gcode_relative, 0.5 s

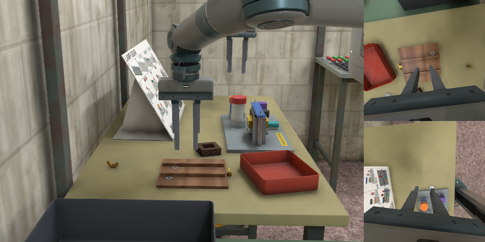R 425 -401 168, 0 0 -100, -97 23 0, 39. L 592 169 82, -1 0 -100, 100 1 -1, 34. Base. Camera 562 1195 454, 4 -96 -29, -100 -4 0

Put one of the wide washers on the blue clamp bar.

T1 G91 G1 X0.1 Y0.4 Z0.1
T2 G91 G1 X25.5 Y33.5 Z-35.9
